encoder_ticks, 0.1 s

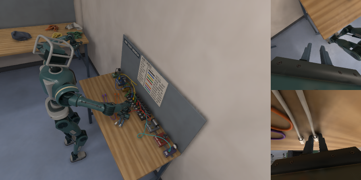R joints 87 46 -123 76 93 -88 -7, 414 -410 16, -44 -32 -84, 59 -81 0, 17. L joints 106 102 -82 121 -73 97 155, 311 416 283, 19 -22 -96, -73 -68 1, 27. Torso joints 463. Base. Camera -53 -1132 1344, 44 56 -70, 85 -51 13
3043,2574,645,2910,3107,1045,1969,17,3253,3212,1112,3419,1222,3151,3807,27,463,0,0,2048

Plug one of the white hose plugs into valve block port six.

3042,2574,644,2909,3106,1046,1969,0,3253,3211,1112,3419,1222,3151,3808,27,463,0,0,2048
